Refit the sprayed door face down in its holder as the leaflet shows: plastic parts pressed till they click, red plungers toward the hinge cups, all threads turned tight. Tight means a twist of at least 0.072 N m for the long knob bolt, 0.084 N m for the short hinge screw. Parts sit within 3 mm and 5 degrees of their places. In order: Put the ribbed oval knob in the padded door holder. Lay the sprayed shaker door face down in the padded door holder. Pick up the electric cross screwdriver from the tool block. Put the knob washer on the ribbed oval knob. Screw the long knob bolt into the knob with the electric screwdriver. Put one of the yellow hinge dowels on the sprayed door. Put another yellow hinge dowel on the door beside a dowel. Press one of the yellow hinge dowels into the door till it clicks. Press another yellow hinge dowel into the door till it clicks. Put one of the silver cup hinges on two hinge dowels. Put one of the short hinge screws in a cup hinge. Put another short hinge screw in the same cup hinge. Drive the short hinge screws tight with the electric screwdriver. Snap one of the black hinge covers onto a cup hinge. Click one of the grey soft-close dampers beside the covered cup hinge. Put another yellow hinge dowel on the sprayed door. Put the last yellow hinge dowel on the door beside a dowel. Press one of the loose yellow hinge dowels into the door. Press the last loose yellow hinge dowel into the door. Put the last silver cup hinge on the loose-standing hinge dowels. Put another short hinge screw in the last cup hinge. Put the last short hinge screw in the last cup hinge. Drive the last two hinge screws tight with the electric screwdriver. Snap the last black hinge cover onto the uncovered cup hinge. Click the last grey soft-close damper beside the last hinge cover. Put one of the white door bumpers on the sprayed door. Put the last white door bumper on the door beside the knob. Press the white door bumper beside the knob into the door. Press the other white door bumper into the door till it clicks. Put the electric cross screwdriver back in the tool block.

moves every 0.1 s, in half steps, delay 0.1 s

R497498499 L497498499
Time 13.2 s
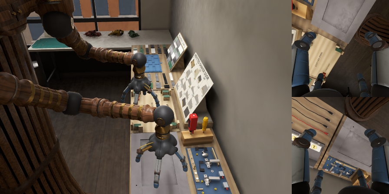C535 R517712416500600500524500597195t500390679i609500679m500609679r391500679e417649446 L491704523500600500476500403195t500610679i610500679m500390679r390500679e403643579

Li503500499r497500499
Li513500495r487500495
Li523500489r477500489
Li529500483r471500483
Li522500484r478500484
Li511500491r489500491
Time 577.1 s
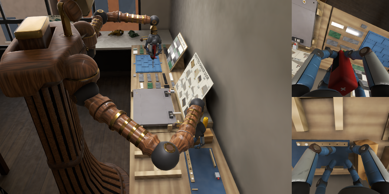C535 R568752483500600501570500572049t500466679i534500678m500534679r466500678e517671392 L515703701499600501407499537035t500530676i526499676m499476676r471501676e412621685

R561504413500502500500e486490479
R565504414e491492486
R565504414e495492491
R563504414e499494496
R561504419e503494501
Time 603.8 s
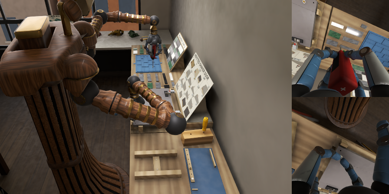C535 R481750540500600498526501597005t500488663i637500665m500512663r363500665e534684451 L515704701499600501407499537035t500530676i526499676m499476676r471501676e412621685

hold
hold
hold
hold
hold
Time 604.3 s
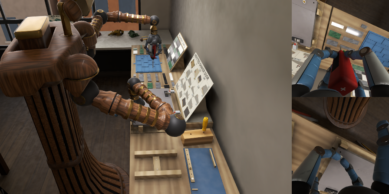C535 R481751540500600500525500597005t500488663i637500665m500512663r363500665e533685450 L515703701499600501407499537035t500530676i526499676m499476676r471501676e412621685

hold
hold
hold
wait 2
R497512497
R496524495
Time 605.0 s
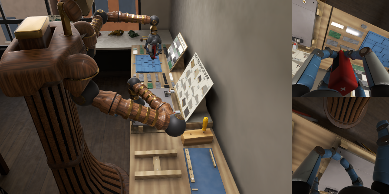C535 R481751540500600500525500597005t500488663i637500665m500512663r363500665e533685450 L515704701499600501407499537035t500530676i526499676m499476676r471501676e412621685

R496522495
R499514496 Lt499477486i467501478
R499512496
R497512499
R497508499
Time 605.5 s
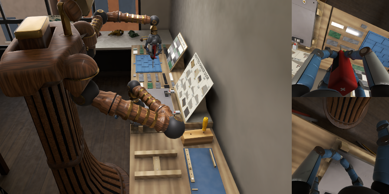C535 R481757540500600500525501597005t500488663i637500665m500512663r363500665e532688449 L515703701499600501407499537035t500530676i526499676m499475676r471501676e412621685

Rt500502498m500498499
hold
hold
Rt500501499m500499499
Rt500500501m500500499
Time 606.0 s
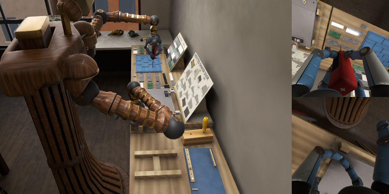C535 R481758540500600500525500597005t500488663i637500665m500513664r363500665e532688449 L515704701499600501407499537035t500530676i526499676m499475676r471501676e412621685

Rt500499500m500501500
Rt500498500m500502500
Rt500495500i502500499m500504500r498500498
Rt500495500i505500496m500505500r495500496
Ri506500495m500503500r493500495
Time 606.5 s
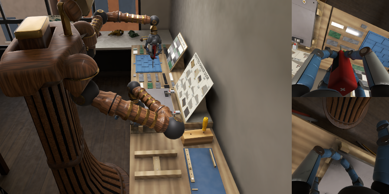C535 R481758540500600500525500597009t500486663i638500664m500515663r363500664e532688449 L515703701499600501407499537035t500530676i526499676m499475676r471501676e412621685

Ri506500495r494500495
hold
Rr498500498
R499486496i501500499
R499466496
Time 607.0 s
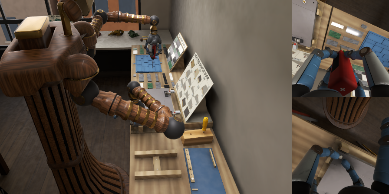C535 R481758540500600500525500597016t500482663i645500658m500518663r355500658e532688449 L515704701499600501407499537035t500530676i526499676m499475676r471501676e412621685

R508456487t500498500m500502500
R525458464500502500500e509468459
R545474440500506500500e503468423
R556494425500506500500e492474399
R562504417500506500500e482478388
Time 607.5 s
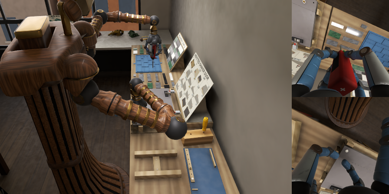C535 R486749533500600500527500596019t500480663i646500658m500519663r355500658e533682440 L515704701499600501407499537035t500530676i526499676m499475676r471501676e412621685

R564506416500506500500e476476388
R564508416500506500500e469474394
R564508416497506499500
R566506415497506499500
R564506416500506500500
